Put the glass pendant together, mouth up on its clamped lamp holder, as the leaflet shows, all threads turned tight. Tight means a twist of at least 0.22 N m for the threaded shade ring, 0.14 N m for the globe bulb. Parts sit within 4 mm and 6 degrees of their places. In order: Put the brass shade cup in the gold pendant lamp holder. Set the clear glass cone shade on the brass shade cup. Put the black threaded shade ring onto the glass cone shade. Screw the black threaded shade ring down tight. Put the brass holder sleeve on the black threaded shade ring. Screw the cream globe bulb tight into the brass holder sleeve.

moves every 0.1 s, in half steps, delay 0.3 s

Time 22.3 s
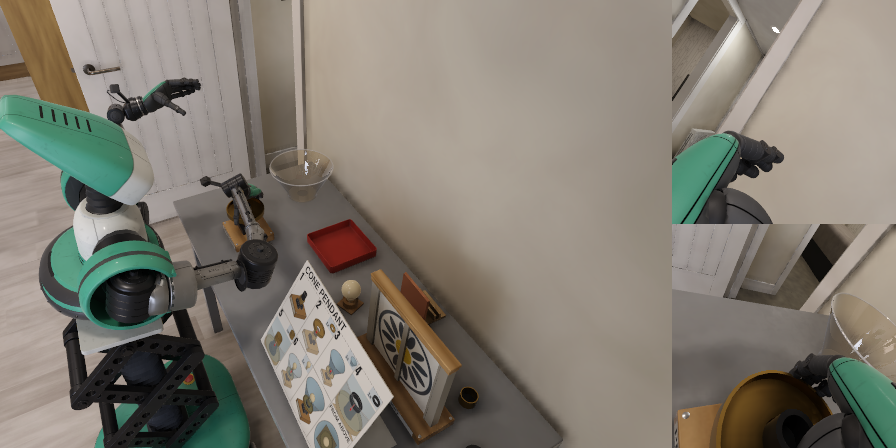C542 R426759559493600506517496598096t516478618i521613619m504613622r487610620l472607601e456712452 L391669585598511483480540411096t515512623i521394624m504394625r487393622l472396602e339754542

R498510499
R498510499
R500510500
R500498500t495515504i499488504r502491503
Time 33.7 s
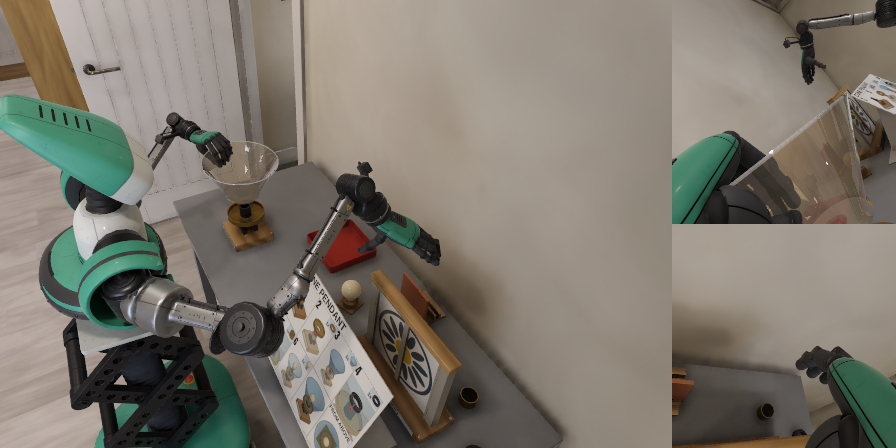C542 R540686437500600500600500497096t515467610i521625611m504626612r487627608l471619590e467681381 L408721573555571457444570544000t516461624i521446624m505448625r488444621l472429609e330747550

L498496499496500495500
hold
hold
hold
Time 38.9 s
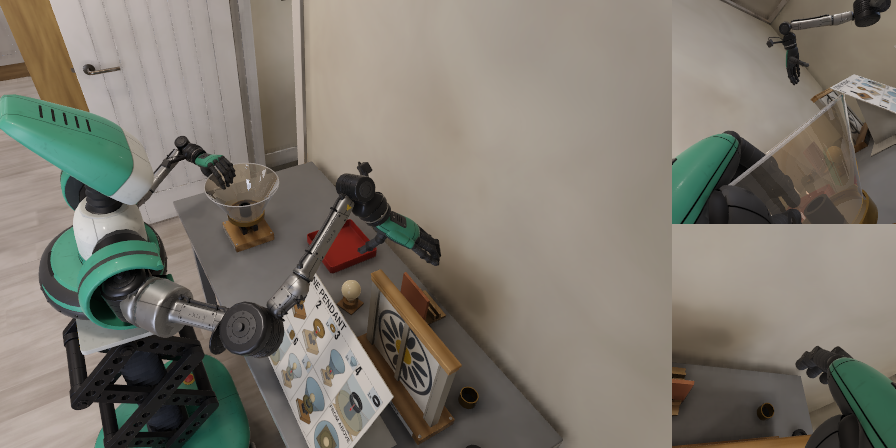C542 R540686437500600500600500497096t515467610i521625611m504626612r487627608l471619590e467681381 L410742572558568455449574545000t515460623i521445625m503447625r488444621l472431609e331753540

L500498500500500500500t500484493i499505498m501504498r500502499
Lt500495499i500502500m500501500r500501500
Lt500501500i500499500m500499500r500499500l500499500
L500500500498498499500t500501500i500499500m500499500r500498500l500498500
Lt500501500i500498500m500498500r500497500l500497500
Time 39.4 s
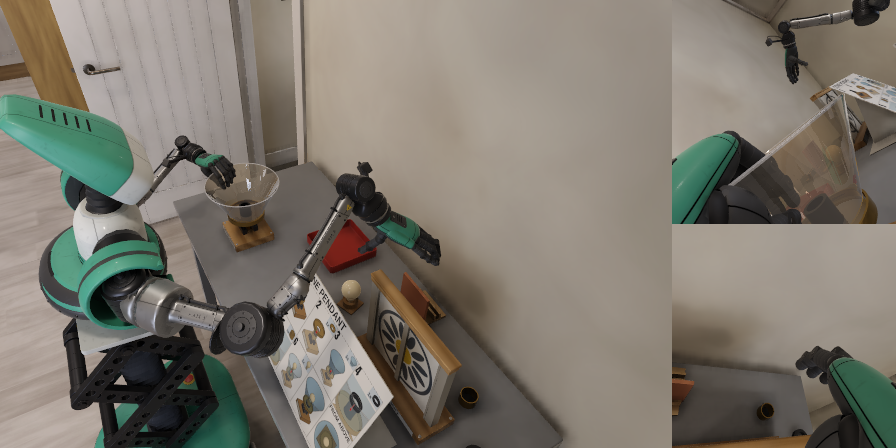C542 R540686437500600500600500497096t515467610i521625611m504626612r487627608l471619590e467681381 L410742572557569455448573545000t515461624i521445625m504447625r488444621l472431609e331753541

Lt500502500i500497500m500497500r500497500l500497500
Lt500506500i500493500m500492500r500494500l500494500
L498498499t500514500i500486500m500487500r500489500l500491500
L495490502t500514500i500486500m500486500r500489500l500490500
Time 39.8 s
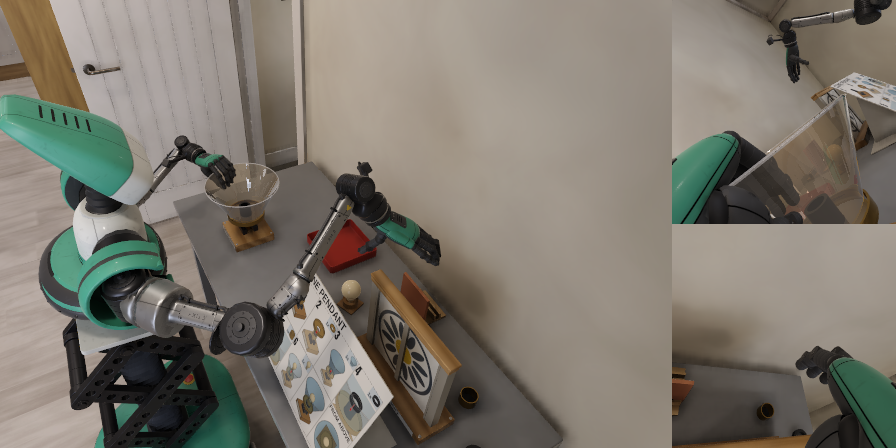C542 R540686437500600500600500497096t515467610i521625611m504626612r487627608l471619590e467681381 L410742572558568455448573544005t515463624i521442625m503444625r488441621l472428609e331753541

L490480506t500509500i500492500l500495500
L483460514500502500500l500499500
L476442519m501499500r500499500l500503500
L472436521l500504500
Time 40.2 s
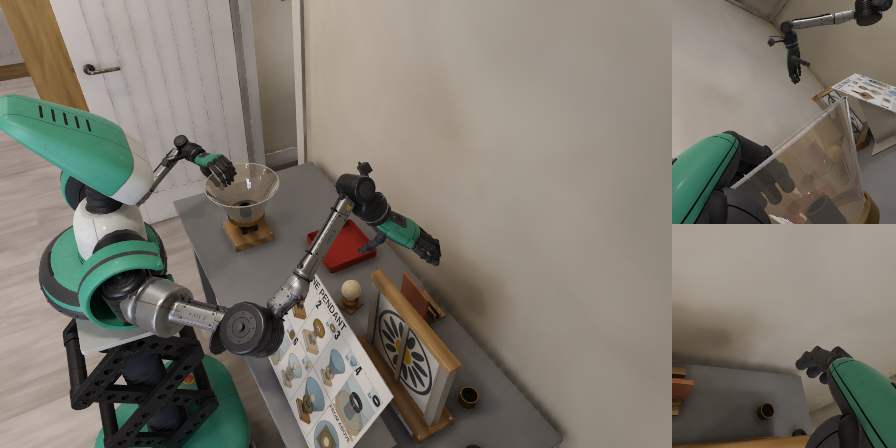C542 R540686437500600500600500497096t515467610i521625611m504626612r487627608l471619590e467681381 L409740572558568455448573544033t515477624i521428625m503429625r488429621l472417609e330753541

L476438519l500504500
L499442511502496501500l500504500
L525448500501492503500l500504500
L556450489502490505500l500503500
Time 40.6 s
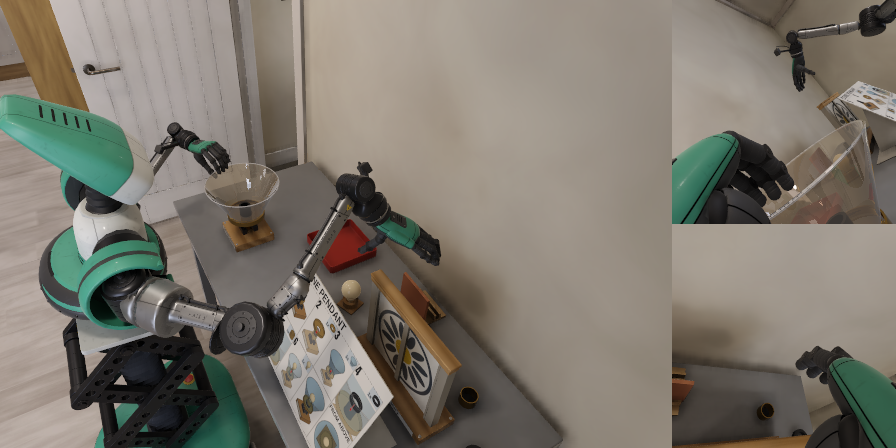C542 R540686437500600500600500497096t515467610i521625611m504626612r487627608l471619590e467681381 L404726577558568455449573545035t515478624i521428625m504428625r488428621l472422609e330749547

L578448483503488506500
L589448482503486506500
L594450483503486506500
L594450483503484506500
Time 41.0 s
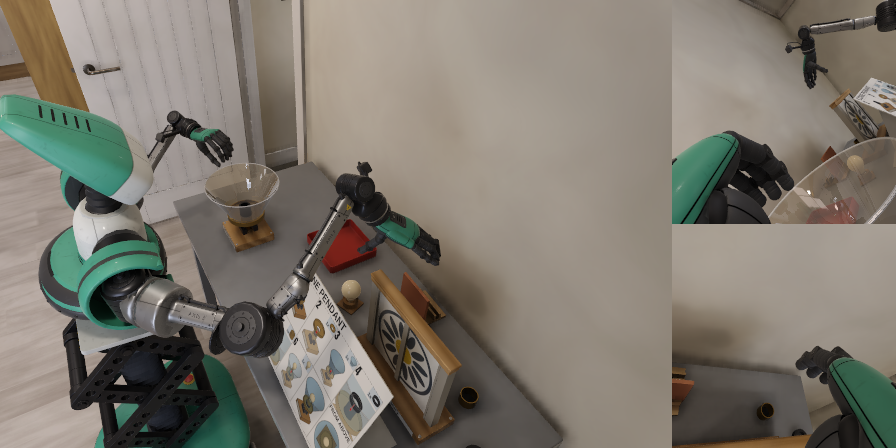C542 R540686437500600500600500497096t515467610i521625611m504626612r487627608l471619590e467681381 L414717575558571460443570542035t515478624i521428625m504428625r488428621l472425609e333746553

L593454484503484504500
L584458489503486504500
L572464493503488504500
L550474500
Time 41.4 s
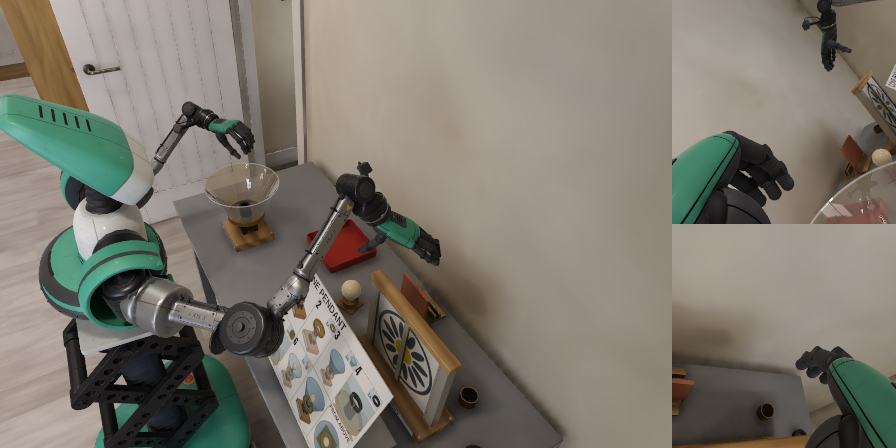C542 R540686437500600500600500497096t515467610i521625611m504626612r487627608l471619590e467681381 L436706572557575468435566537035t515478624i521428625m504428625r488428621l472425609e341740561

L529486505502494501500
L513494505
hold
L500498500
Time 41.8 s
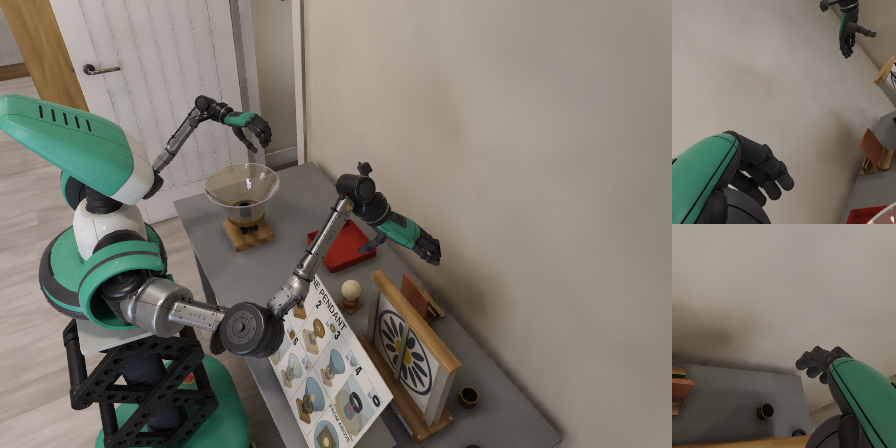C542 R540686437500600500600500497096t515467610i521625611m504626612r487627608l471619590e467681381 L445701572557577472431564535035t515478624i521428625m504428625r488428621l472425609e347734565

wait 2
B500495502
B500487506
B500477511
B500469515
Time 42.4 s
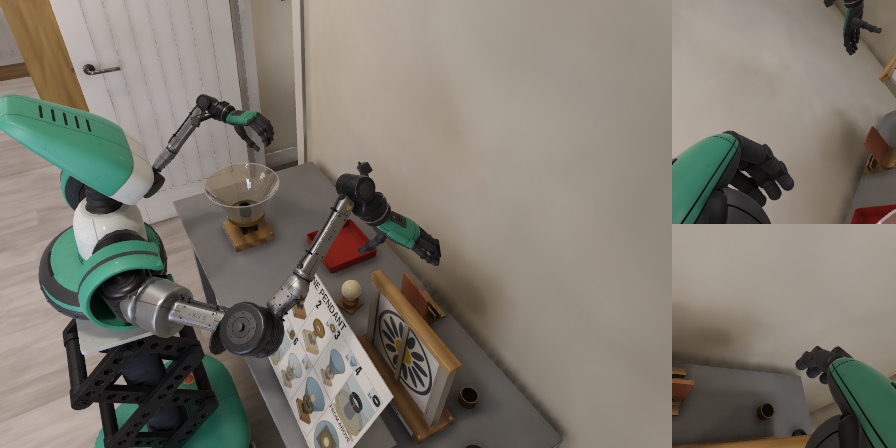C542 R540686437500600500600500497096t515467610i521625611m504626612r487627608l471619590e468681381 L445701572557577472431564534035t515478624i521428625m504428625r488428621l472425609e348734565

L505498491 B500460519
L503498495500500500500 B500453522
B501448525
B501444527
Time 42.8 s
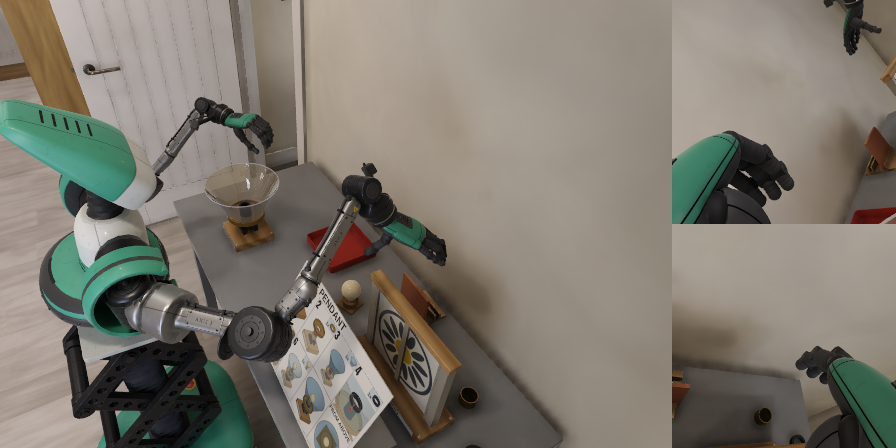C542 R545686434500600499600500500096t515467610i521625611m504626612r487627608l471619590e477681374 L446701566558577474430564532035t515478624i521428625m504428625r488428621l472425609e349734554

B501441529
B501439529
B501440529
B500442528
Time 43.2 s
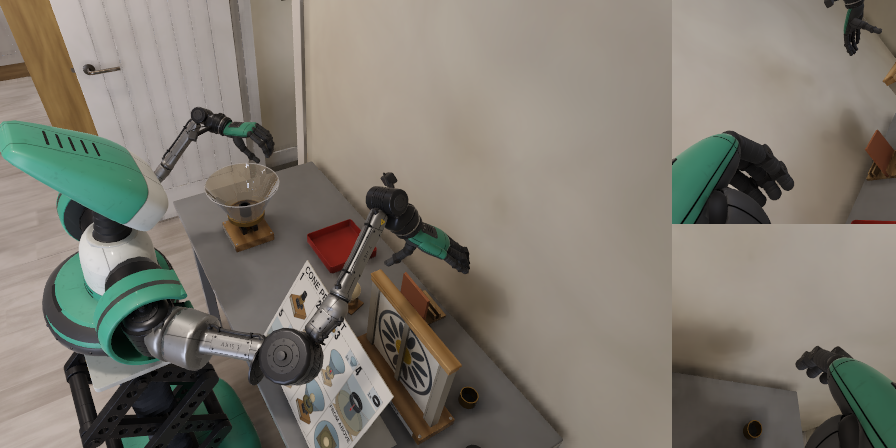C542 R559686428500600500600500509096t515467610i521625611m504626612r487627608l471619590e494681363 L449701550561577479428564526035t515478624i521428625m504428625r488428621l472425609e353734532

B500446526
B501450523
B501456521
B500464518
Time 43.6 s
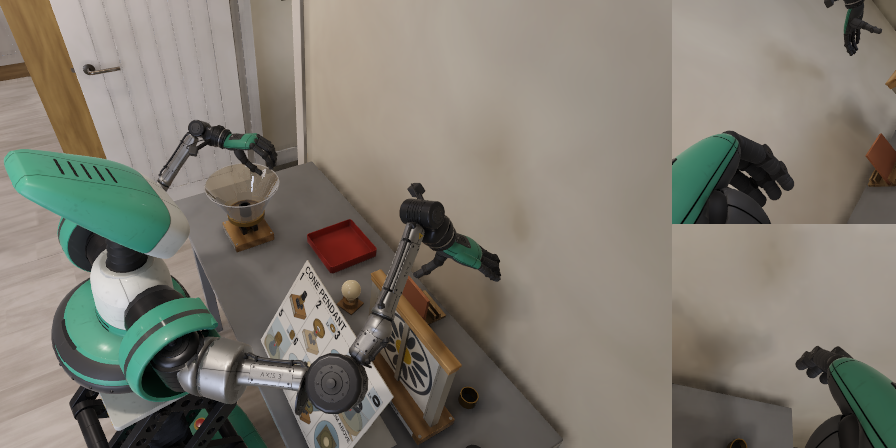C542 R573686422500600500599500517096t515467610i521625611m504626612r487627608l471619590e513681353 L453701535562577484426564520035t515478624i521428625m504428625r488428621l472425609e359734509

B500473514
B500481509
B500490504
hold
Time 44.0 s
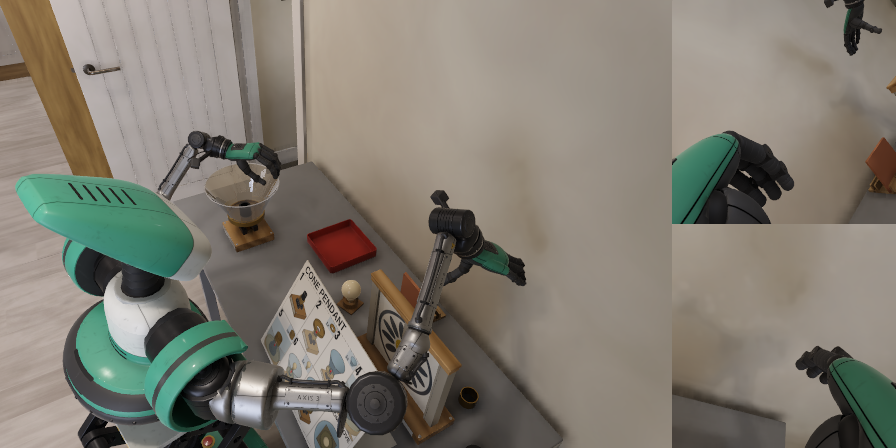C542 R583687419499600500598501522096t515467610i521625611m504626612r487627608l471619590e526681347 L457701525563577487425564516035t515478624i521428625m504428625r488428621l472425609e364734495

hold
hold
hold
hold
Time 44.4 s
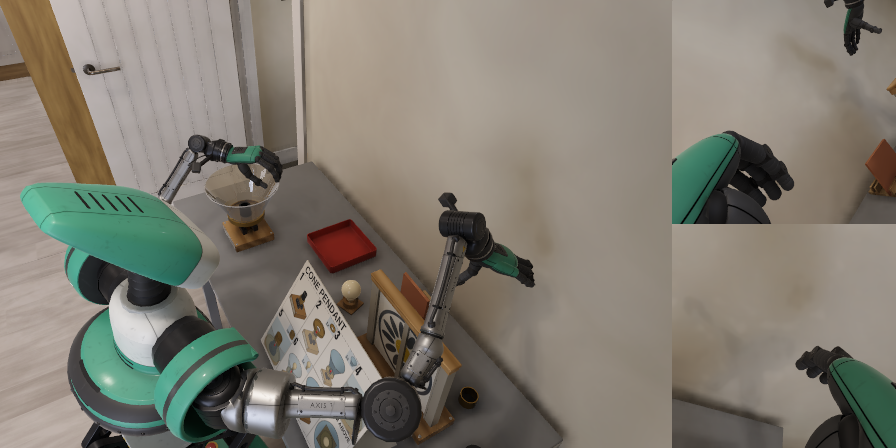C542 R584686419500600500597500523096t515467610i521625611m504626612r487627608l471619590e528681346 L458701524563577488425564515035t515478624i521428625m504428625r488428621l472425609e365734493

hold
hold
hold
hold
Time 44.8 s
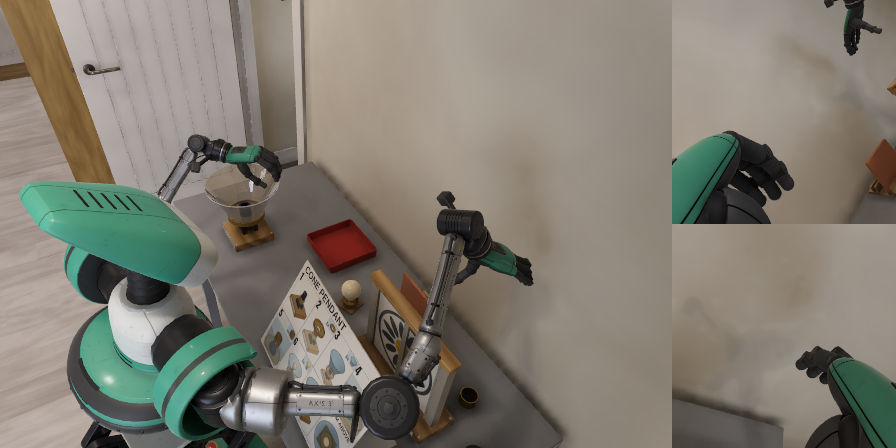C542 R584686419500600500597500523096t515467610i521625611m504626612r487627608l471619590e528681346 L457701524563577488425564515035t515478624i521428625m504428625r488428621l472425609e365734493

Rt500501501i500499501m500497501
Rt500506505i498494505m500476505r500486505l499501499
Rt501512509i496487510m500438493r500446505l501473515
Rt499517510i495483510m502429471r502421478l505437509
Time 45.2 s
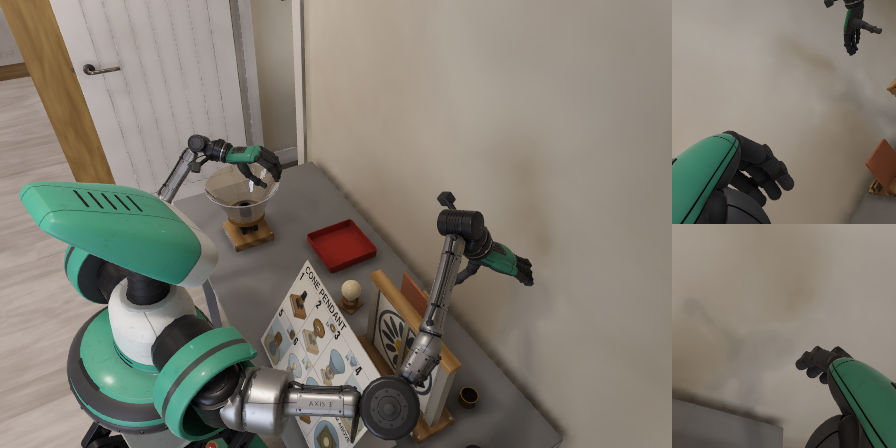C542 R583686419500600500597500523096t515467610i521625612m504626612r487627608l471619590e528681346 L457701524563577488425564515035t515478624i521428625m504428625r488428621l472425609e365734493

Rt502514507i497486507m503450459r502436459l508425477
Rr503471457l506452454
Rt500504501l503484466
Rm500498496l500500486
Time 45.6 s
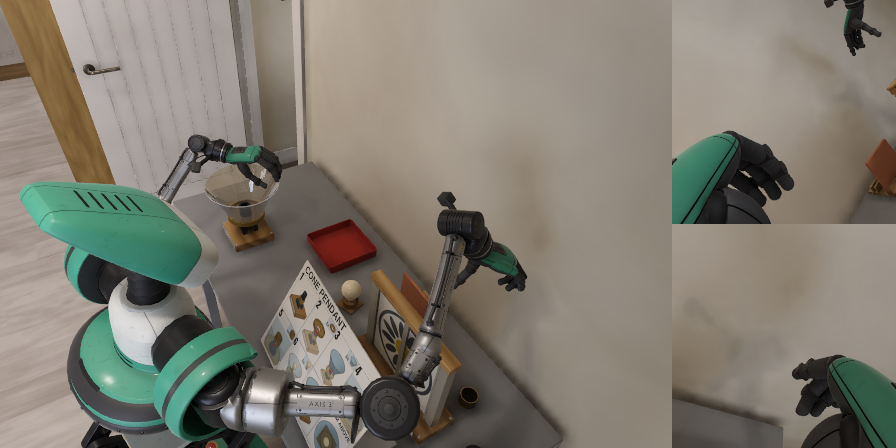C542 R584686419500600500597500523085t515482621i516609622m505554595r488554600l474569604e528681346 L457701524563577488425564515035t515478624i521428625m504428625r488428621l472425609e365734493

hold
Rm500500499r500500498l500501497
R500500497t499511502i499497501r500500499
R501506487500498500500t499512502i499491502
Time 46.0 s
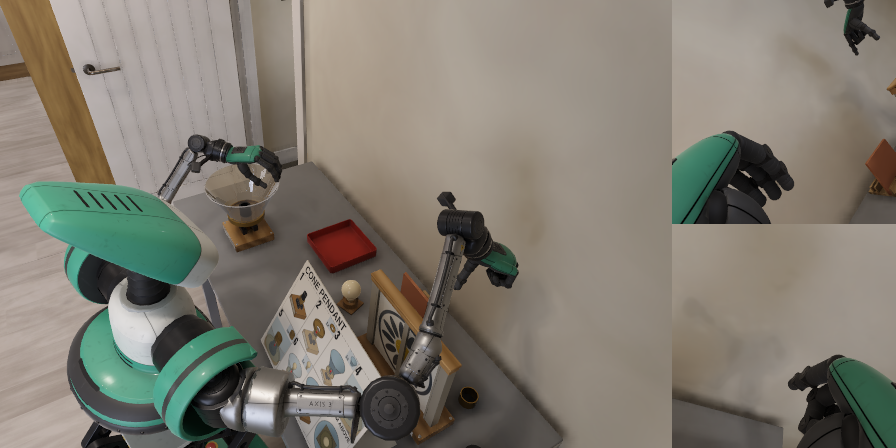C542 R584686419500600500597500523071t516488623i516606624m506543574r490540567l478539561e528681346 L457701524563577488425564515035t515478624i521428625m504428625r488428621l472425609e365734493

R502514474500494500500t500510501i500488501
R507522455500488500500t500506500i500489500
R511530433500482500500t500504500i500497500
R513536413500478500500t500504500i500498500
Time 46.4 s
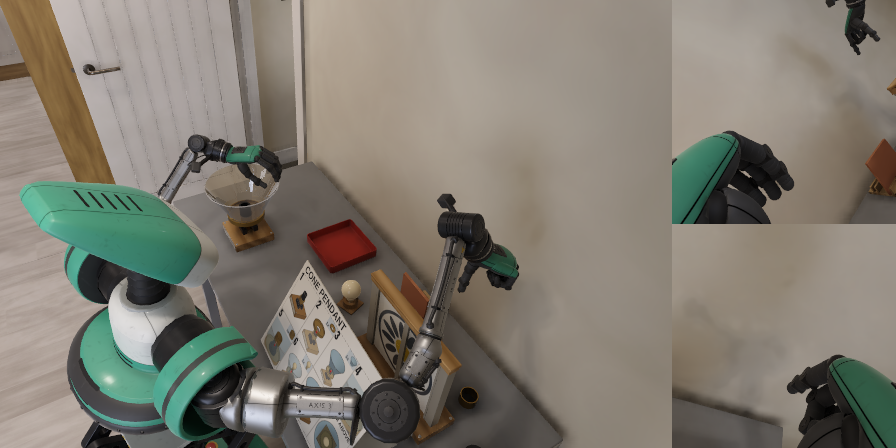C542 R584688415500600499597500526054t515500624i515594626m506544574r490540566l478539560e528683343 L457701525563577487425564515035t515478624i521428625m504428625r488428621l472425609e365734493

R515540403501476499500t500501500
R515546403501476499500
R513552408500476500500
R513562416500474500500
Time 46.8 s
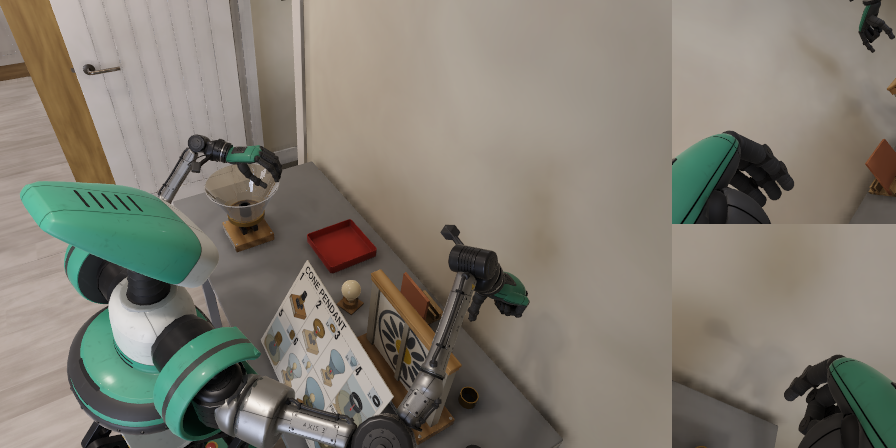C542 R587695400500600500592500539048t515504624i515591625m506544574r490540566l478539560e523687326 L457701524563577487425564515035t515478624i521428625m504428625r488428621l472425609e365734493

R512574426500474500500
R510584438500476500500
R509592447500476500500
R507598457500476500500
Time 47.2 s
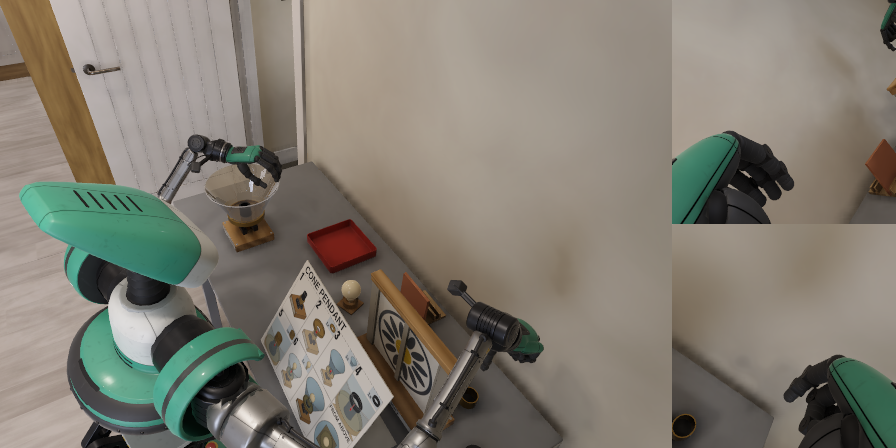C542 R590711380500600500582500557049t515503624i515590625m506544574r490540566l478539560e514688310 L457701524563577488425564515035t515478624i521428625m504428625r488428621l472425609e365734493

R506602467501476499500
R505604474501476499500
R505604480500476500500
R504606484500474500500
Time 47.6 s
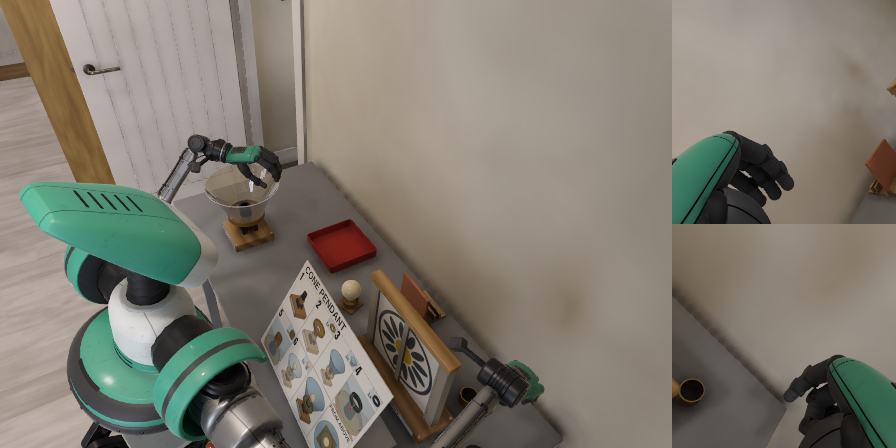C542 R591729373500600500572500569049t515503624i515590625m506544574r490540566l478539560e507688304 L457701524563577488425564515035t515478624i521428625m504428625r488428621l472425609e365734493

R503608489500474500500
R503608491500476500500
R503600494501478499500
R503586497500480497500
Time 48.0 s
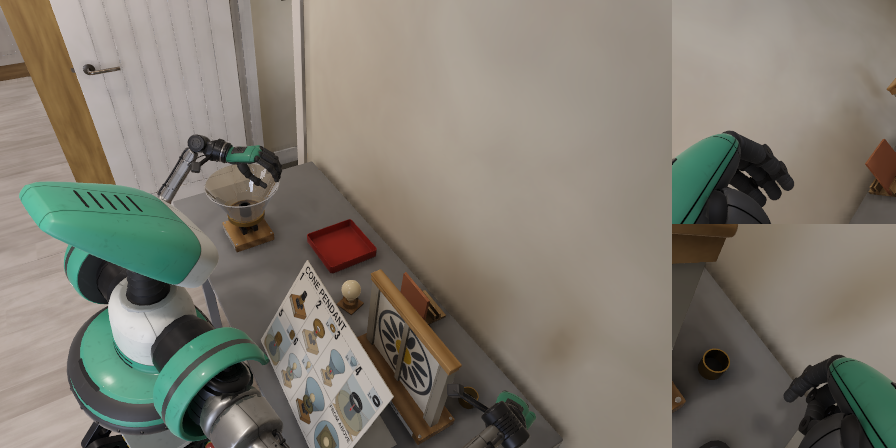C542 R592752369499600500558500582049t515503624i515590625m506544574r490540566l478539560e509689305 L457701524563577488425564515035t515478624i521428625m504428625r488428621l472425609e365734493

R501568499500484497500
R500552500500488500500
R500536500500490500500
R500518500
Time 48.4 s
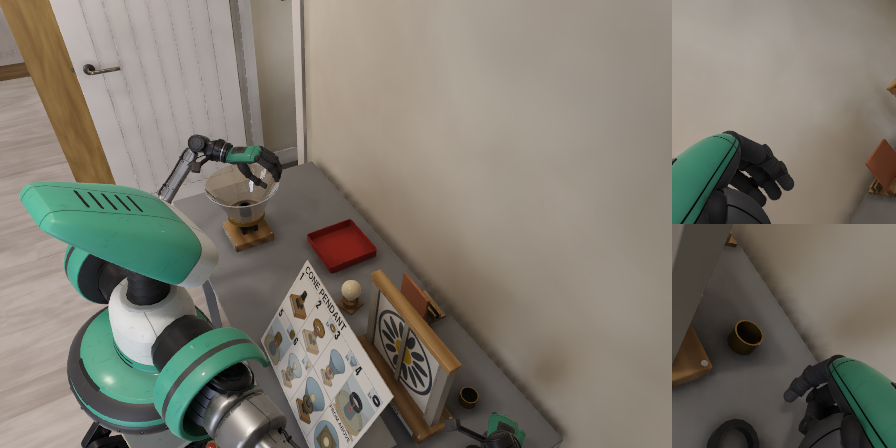C542 R592771368500600500546500589049t515503624i515590625m506544574r490540566l478539560e513694309 L457701524563577488425564515035t515478624i521428625m504428625r488428621l472425609e365734493

hold
R499500499
hold
hold
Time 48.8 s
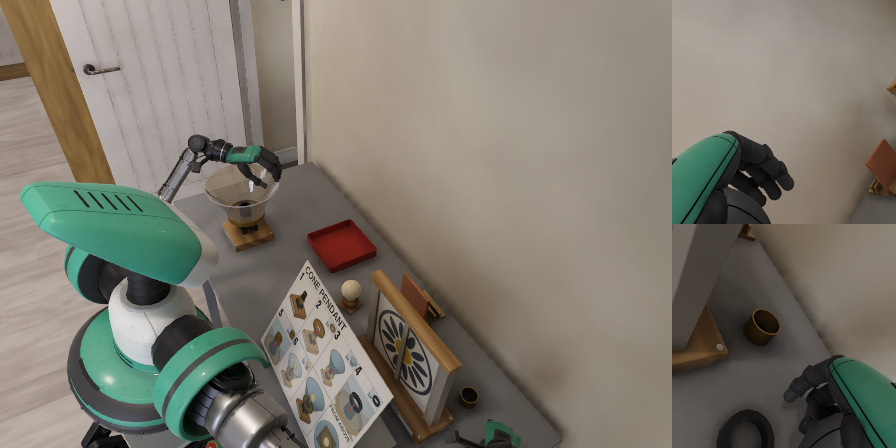C542 R592776368500600500541500591049t515503624i515590625m506544574r490540566l478539560e514696311 L457701524563577488425564515035t515478624i521428625m504428625r488428621l472425609e365734493

R496502502
R492506503
R490508502
R492506503
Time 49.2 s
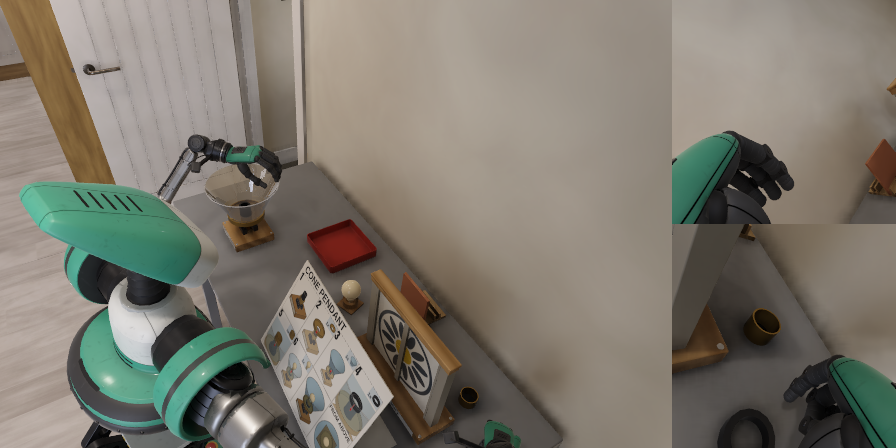C542 R592776368500600500542500591049t515503624i515590625m506544574r490540566l478539560e514696311 L457701524563577488425564515035t515478624i521428625m504428625r488428621l472425609e365734493

R492506503
R492506503
R493508502
R496510502
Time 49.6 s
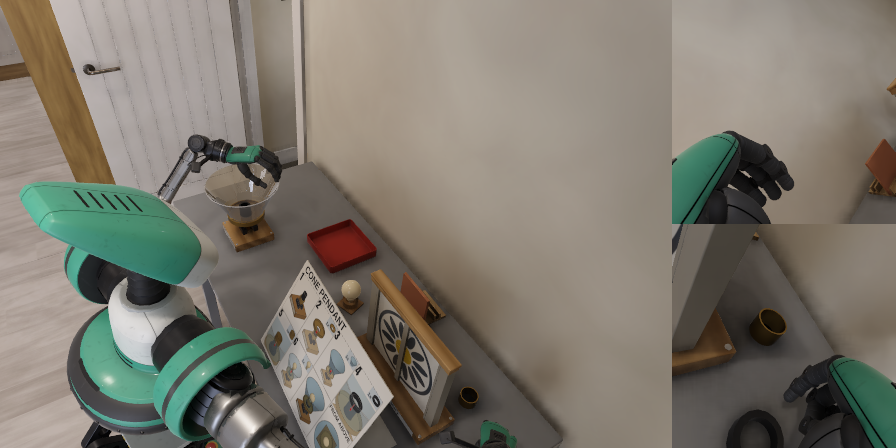C542 R590778369500600500542500591049t515503624i515590625m506544574r490540566l478539560e513696310 L457701524563577488425564515035t515478624i521428625m504428625r488428621l472425609e365734493

R497510500499500499500
R500510500
R500512500
R500512500
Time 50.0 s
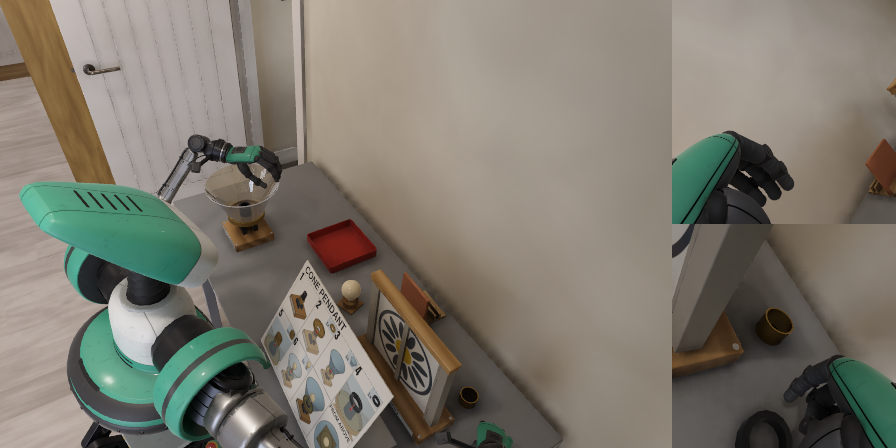C542 R589780369500600500542500591049t515503624i515590625m506544574r490540566l478539560e513696310 L457701524563577488425564515035t515478624i521428625m504428625r488428621l472425609e365734493

R500510500
R500510500
R500512500
R500512500
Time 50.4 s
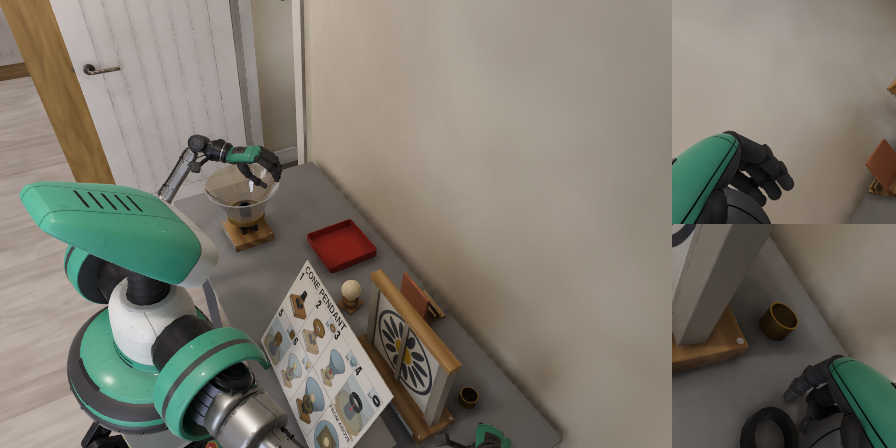C542 R589782369500600500541500591049t515503624i515590625m506544574r490540566l478539560e514697311 L457701524563577488425564515035t515478624i521428625m504428625r488428621l472425609e365734493

R500510500
R501510499
R500500500
hold
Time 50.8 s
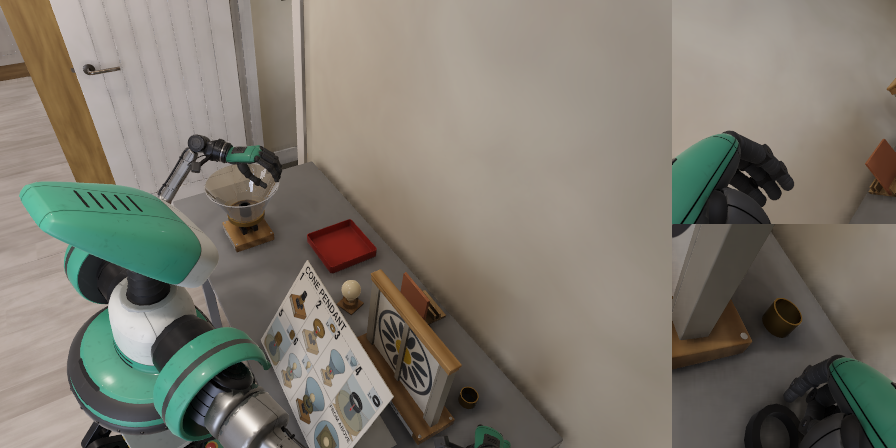C542 R589784369500600500542500591049t515503624i515590625m506544574r490540566l478539560e514698312 L457701524563577488425564515035t515478624i521428625m504428625r488428621l472425609e365734493

hold
hold
hold
hold
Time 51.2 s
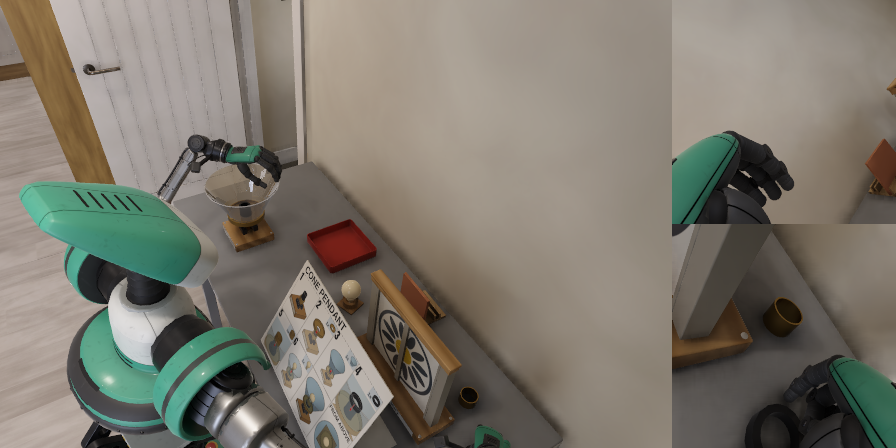C542 R589784369500600500542500591049t515503624i515590625m506544574r490540566l478539560e514698312 L457701524563577488425564515035t515478624i521428625m504428625r488428621l472425609e365734493

R499498499t500504500i500497500
Rt500508500i500492500
Rt500512500i500488500
R500498500t500512500i500488500
Rt500501500i500498500
Rt500504500i500496500m500500499r500500499
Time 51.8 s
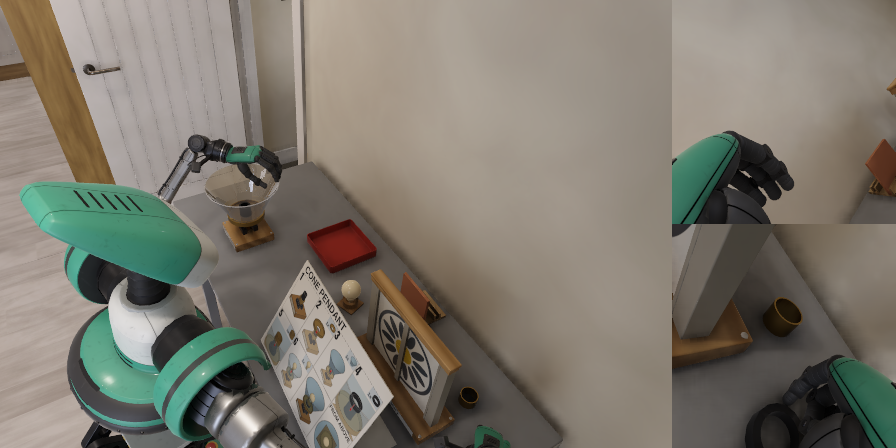C542 R588784369500600500542500591038t515510624i515582625m506544574r490540566l478539560e514698312 L457701524563577488425564515035t515478624i521428625m504428625r488428621l472425609e365734493

Rt501511499i501489499m500500497r500500497l501500497
R500498500t501517498i502483498
R500488500m500500497r500500497
R500472500t501519497i502481496m500500497r500500497l501500498
R500448500m500500497r500500497l501501498
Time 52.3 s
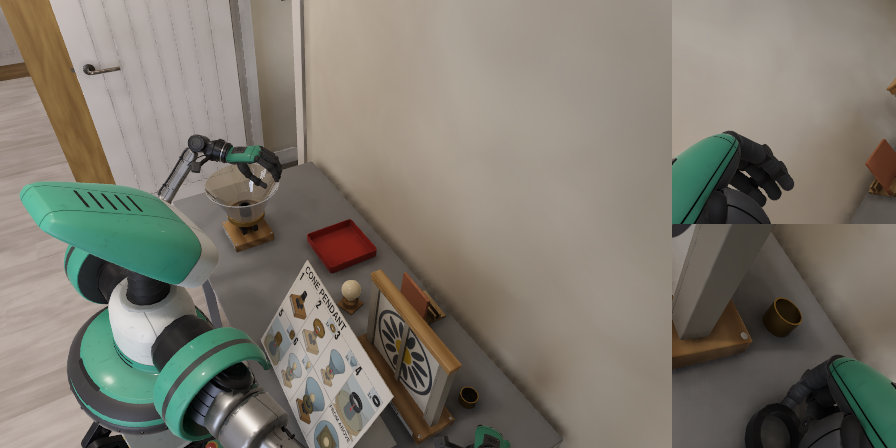C542 R589784369500600500541500591032t515514624i515578626m506544572r490540564l479539557e514698312 L457701524563577488425564515035t515478624i521428625m504428625r488428621l472425609e365734493

R500426503m500500497r500500497l500500498
R502406507i501483497m500500497r500500497l500500498
R505394513
R512392525m500500497r500501498l500501498
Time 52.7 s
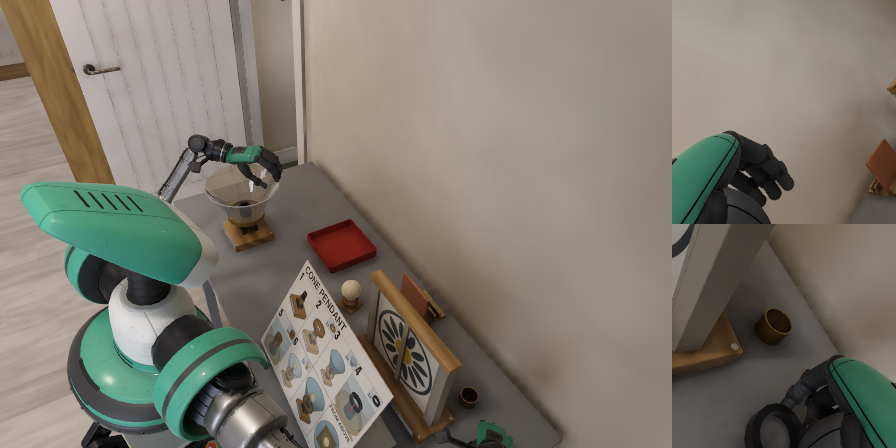C542 R589774369501600500542500591032t515514624i516577625m506544568r490540560l479540555e512694309 L457701524563577488425564515035t515478624i521428625m504428625r488428621l472425609e365734493

R516396538
R524408553
R528418566m500501498r500501499l500501499
R534426577
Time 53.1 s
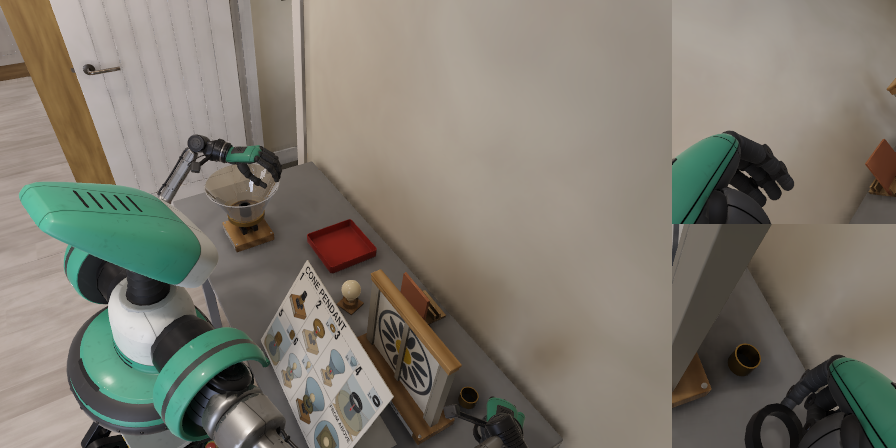C542 R591752374501600500542500591032t515514624i515577625m506544564r490540558l479540552e512692308 L457701524563577488425564515035t515478624i521428625m504428625r488428621l472425609e365734493

R537432580501500501500e546508574
R534442574r499501499l500501499e543500577
R530452564e533496570
R521466548
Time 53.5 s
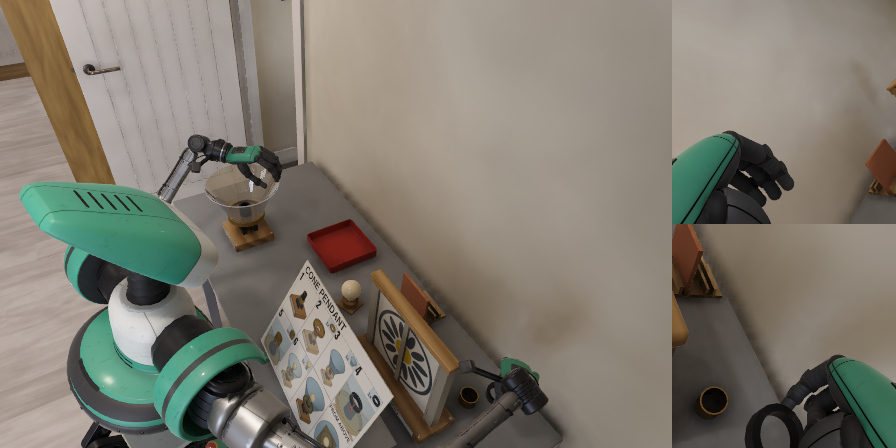C542 R598736389500600500542500591032t515514624i515577625m506545563r490541557l478541552e520694321 L457701524563577488425564515035t515478624i521428625m504428625r488428621l472425609e365734493

R512480528r500502499
R505490513
hold
hold
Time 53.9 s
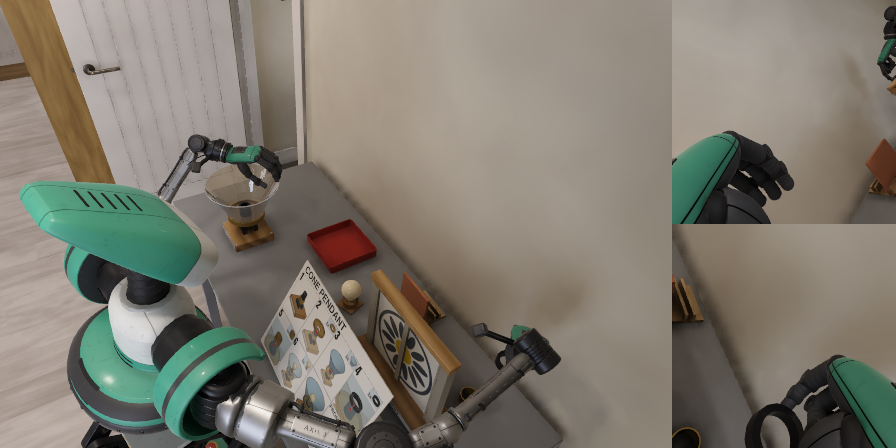C542 R603728400500600500542500591032t515514624i515577625m506545562r490543556l478542551e525693332 L457701524563577488425564515035t515478624i521428625m504428625r488428621l472425609e365734493

hold
hold
hold
R501502499
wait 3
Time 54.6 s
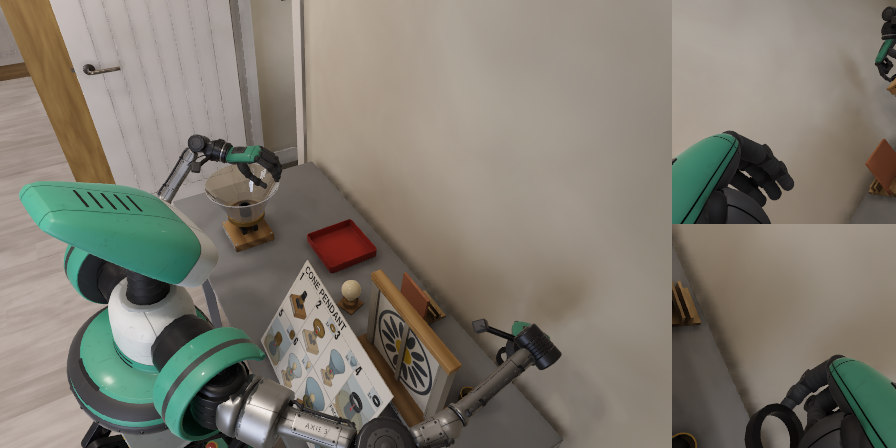C542 R603728400500600500542500591032t515514624i515577625m506545562r490543555l478542551e526693333 L457701524563577488425564515035t515478624i521428625m504428625r488428621l472425609e365734493

B500502500
B501507500
B503515500
B504524501
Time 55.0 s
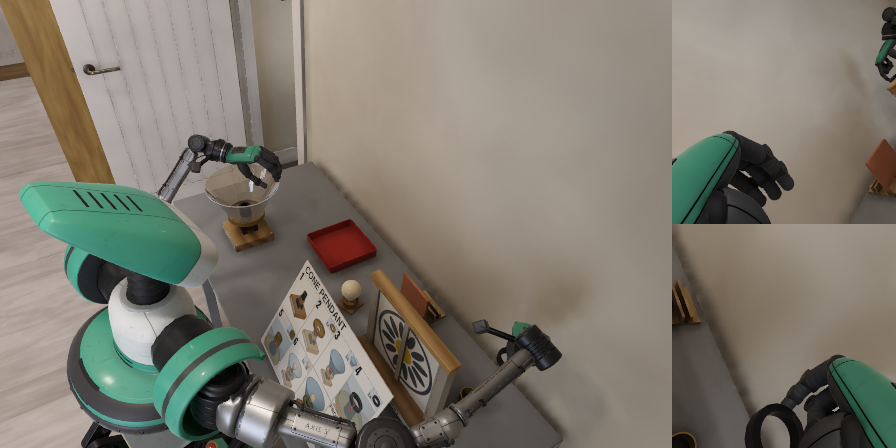C542 R603729400500600500542500591032t515514624i515577625m506545562r490543555l478542551e525693333 L457701524563577488425564515035t515478624i521428625m504428625r488428621l472425609e365734493

B506533501
B507540501
B508547500
B509553501
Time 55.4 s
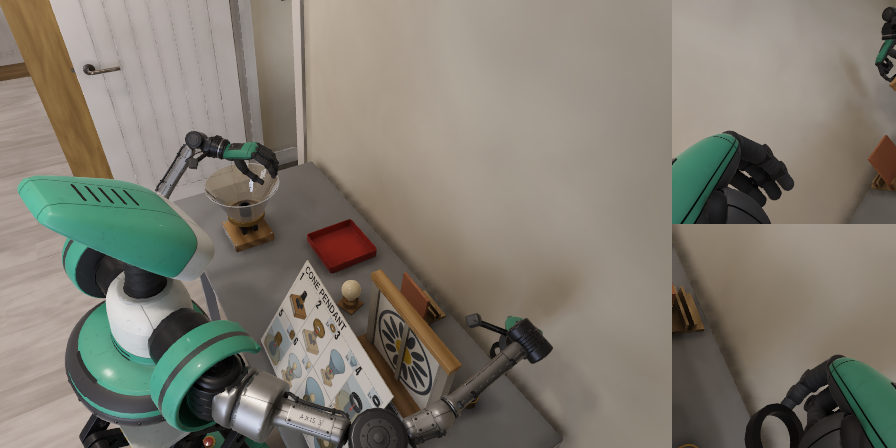C542 R598729408500600500542500591032t515514624i515577625m506545562r490543555l478542551e520693341 L452701532563577488425564515035t515478624i521428625m504428625r488428621l472425609e359734501

B510558501
B511562501
B511567501
B512570502
